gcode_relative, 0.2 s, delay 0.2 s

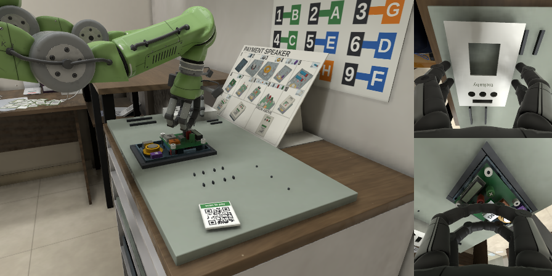R 488 -33 937, -15 13 -98, -67 -74 0, 0, tips 18 -7 130, 18 4 130, -18 5 131, -18 -5 131. L 605 221 913, 0 0 -100, 3 -100 0, 119, tips 19 68 147, 18 -67 147, -18 -67 147, -18 67 147. Base. Camera 272 -703 1184, 37 85 -36, 92 -40 1

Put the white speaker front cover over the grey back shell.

T1 G91 G1 X-5.6 Y-44.6 Z1.2 A-1.3 B-0.9 C-8.8 S0.5
T2 G91 G1 X0.0 Y0.0 Z0.0 A0.0 B0.1 C0.0 S107.2
T2 M100 (thumb) 0.0 -1.2 0.1
T2 M100 (index) 0.0 3.0 0.1
T2 M100 (middle) 0.0 3.5 0.0
T2 M100 (ring) 0.0 -0.3 0.0
